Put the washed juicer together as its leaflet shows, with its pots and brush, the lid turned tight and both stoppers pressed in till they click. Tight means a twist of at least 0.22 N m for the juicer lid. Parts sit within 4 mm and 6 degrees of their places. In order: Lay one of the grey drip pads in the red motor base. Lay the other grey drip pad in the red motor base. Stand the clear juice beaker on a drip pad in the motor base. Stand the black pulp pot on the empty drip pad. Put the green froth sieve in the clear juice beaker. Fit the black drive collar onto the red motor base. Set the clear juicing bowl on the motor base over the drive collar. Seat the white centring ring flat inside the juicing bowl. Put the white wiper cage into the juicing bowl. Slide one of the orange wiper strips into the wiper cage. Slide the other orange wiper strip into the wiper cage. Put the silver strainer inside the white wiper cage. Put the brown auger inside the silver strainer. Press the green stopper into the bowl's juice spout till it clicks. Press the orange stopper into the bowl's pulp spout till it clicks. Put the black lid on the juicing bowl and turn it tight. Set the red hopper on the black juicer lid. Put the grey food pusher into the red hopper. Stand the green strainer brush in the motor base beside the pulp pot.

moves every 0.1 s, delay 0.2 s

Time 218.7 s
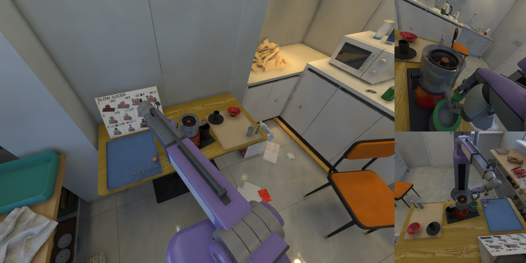C548 R466684415508598517595498469013t514532621i524561623m506559621r492529564l483531556e449633391 E480549

hold
hold
R499501499t501511496i497491498m500496498r500500499
R498503499t500499500i499500500m501501500r500500501l501500500
R498503499i499501500r499500500l500500499
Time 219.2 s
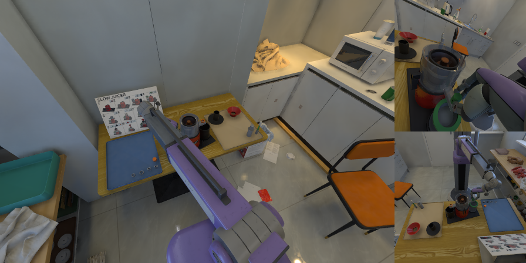C548 R466684415508598517595498469013t514532621i525560622m505558621r492529564l483531556e449633391 E480549

R499502499t500499500m501501500r500500499l499500500
Ri499500500m500501500r500500499l500500501
Rt500499500i500501500m500502500l500500501
Rt500495500i500505500m500506500r500500501
Rt501493500i500513500m500509501r499501505l501499505
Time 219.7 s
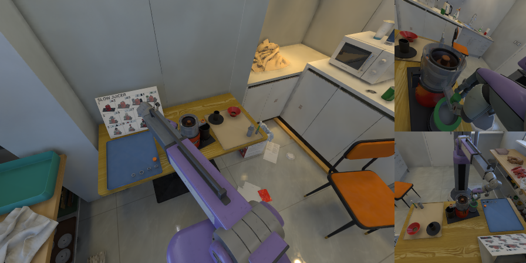C548 R465685415508598517595497469018t514529622i524563623m506561621r492529564l482531556e448634391 E480549

Rt501495500i499509499r499501506l500500509
Rt501498500i499504499m500505501l500501506
Ri500498499m500502501r500500506l499503506
Rr500500505l500502507
R501497499t500498500i500502500m500503500r500500505
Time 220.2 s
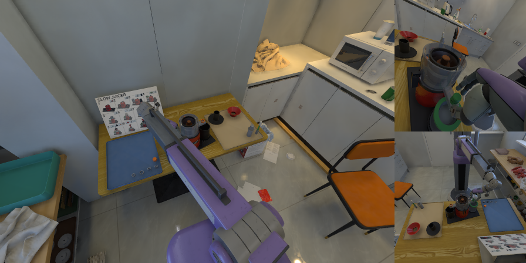C548 R465685415508598517595497469033t515524622i524572623m506570622r492530572l482531564e448634391 E480549

R500486499500497500500t500496500i500505500m500505500r500501503
R498476497499493500500
R495477495499485500500r499501501l500500502
R491486493498477500500
R489492492498473499500m500501500
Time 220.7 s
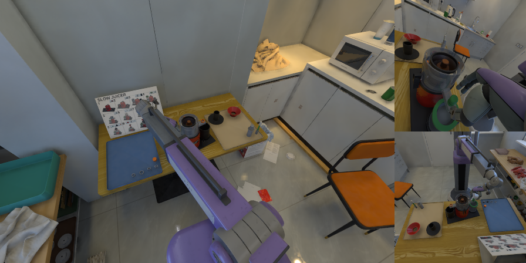C548 R464679414506598516598497478041t515520622i524576623m506575623r492531578l482532570e448629388 E480549

R489493491498472499500
R489493491499472500500
R489493491499471500500
R489494492498472500500
R489495492498471500500
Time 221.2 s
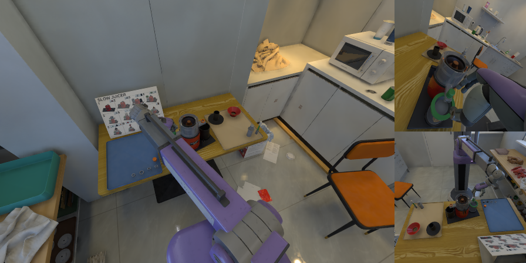C548 R458676411500599515597496525042t515520622i524576623m506576623r491531578l481532571e448626373 E480549

R489498492498472500500
R490500492499472499500
R489504492499472499500
R489506492499472499500
R489510491498472500500
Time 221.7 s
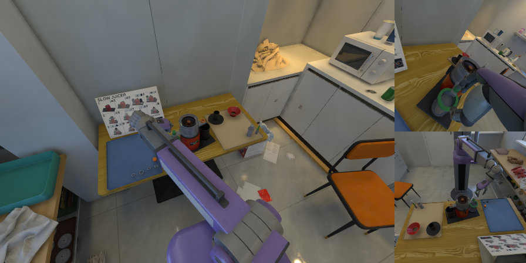C548 R452675407496599510574496567042t515520622i524576623m506576623r491531578l481532571e452625362 E480549

R489512492499472500500
R489516492499472499500
R489518492499471499500
R489522492499472499500
R489524492499472499500
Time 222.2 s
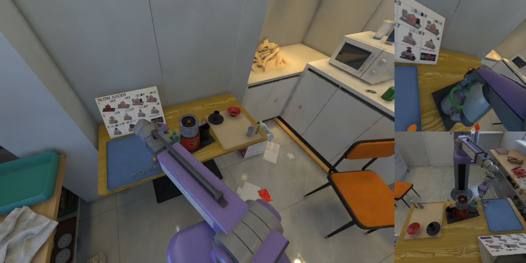C548 R446682403495600505535497593042t515520622i524576623m506576623r491531578l481532571e459630354 E480549

R488528492499472499500
R488530492499471499500
R489533492500471499500
R489534492500472499500
R489535492499472499500
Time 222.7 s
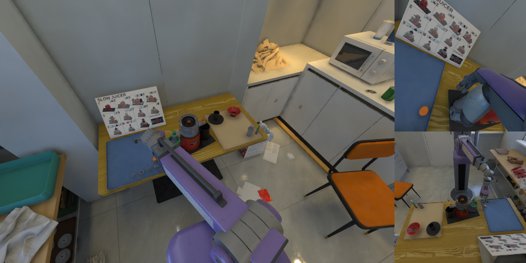C548 R439696399497600502488498599042t515520622i524576623m506576623r491531578l481532571e464641352 E480549

R488535492499472499500
R489536492499472499500
R489535493500473499500
R491530494499478499500
R494525496499484500500
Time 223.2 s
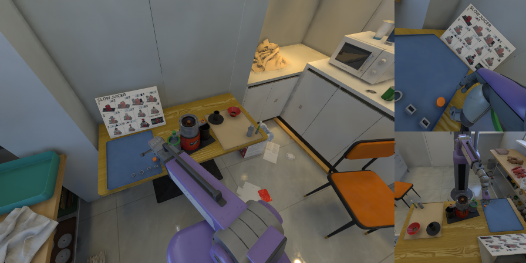C548 R433713395500600501444499583042t515520622i524576623m506576623r491531578l481532571e467655355 E480549

R498517497499492500500
R500511499
hold
hold
hold
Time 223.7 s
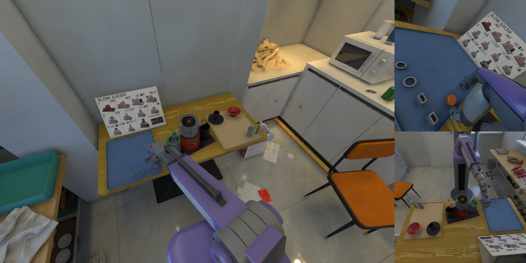C548 R432721394500600500433500574042t515520622i524576623m506576623r491531578l481532571e467662357 E480549

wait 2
R501509500
R501517501
R501519501
R501513500
R501506499
